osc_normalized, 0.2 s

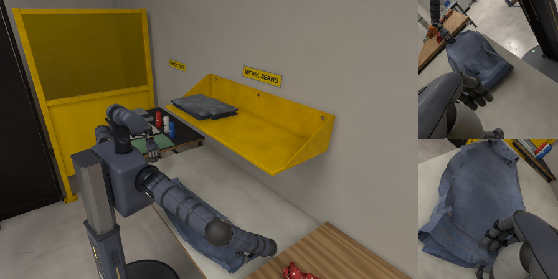R 322 -495 768, 2 14 -99, 16 98 14, 27, tips 15 25 125, 21 67 125, 4 67 126, -13 66 122, -28 68 109. L 414 400 873, -5 -13 -99, 34 93 -14, 44, tips 15 -18 124, 21 -76 125, 4 -76 125, -13 -77 121, -28 -79 109. Base. Camera -398 -1003 1832, 62 64 -45, 72 -70 1

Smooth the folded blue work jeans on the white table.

[0.002, 0.017, -0.001, 0.028, -0.003, 0.000, 0.86, 0.009, 0.097, -0.027, -0.003, -0.041, -0.015, 0.000, -0.019, -0.014, 0.000, -0.008, 0.000, 0.000, -0.006, 0.000, 0.000, 0.000, 0.000, 0.000, 0.000, 0.000, 0.08, 0.000, 0.000, 0.000, 0.000, 0.000, 0.000, 0.000, 0.000, 0.000, 0.000, 0.000, 0.000, 0.000, 0.000, 0.000, 0.000, 0.000, 0.000]
